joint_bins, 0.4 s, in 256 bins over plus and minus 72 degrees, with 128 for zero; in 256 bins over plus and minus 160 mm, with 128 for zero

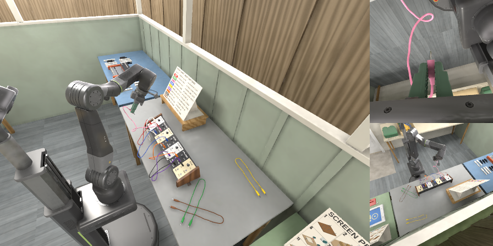R joints -41 16 74 23 111 -121, 311 248 360, -51 4 -86, -22 -97 8, 10. Torso joints 461. Base. Camera 164 -660 1012, 37 66 -65, 88 -47 2

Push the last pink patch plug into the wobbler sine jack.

131 150 133 129 119 104 0 128 128 128 128
